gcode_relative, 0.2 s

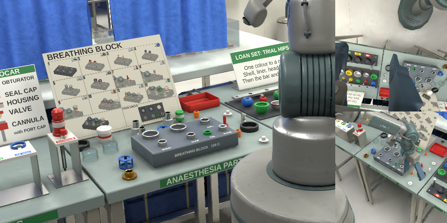R 467 -252 280, 0 0 -100, 0 100 0, 90. Base. Camera -798 576 673, 89 -31 -34, -35 -93 -6

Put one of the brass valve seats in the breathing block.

G91 G1 X-0.1 Y-0.4 Z-0.4
